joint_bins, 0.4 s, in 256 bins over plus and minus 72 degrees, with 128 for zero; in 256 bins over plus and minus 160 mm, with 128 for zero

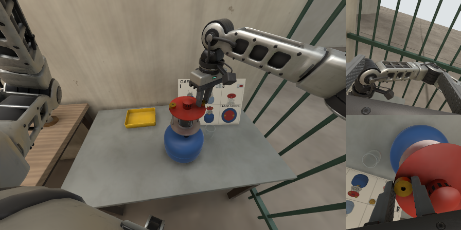R joints 93 7 -83 73 -89 98 -163, 477 17 341, 0 0 -100, -76 65 0, 25. L joints 72 46 -13 134 -91 67 30, 341 89 662, 51 -86 -7, -85 -52 5, 110. Torso joints 455. Base. Head 17 45. Camera 118 23 610, 68 20 -71, 29 -96 0

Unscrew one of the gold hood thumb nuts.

128 128 127 128 128 128 218 93 128 128 128 128 128 128 128 255 128 128 128 128 128 128
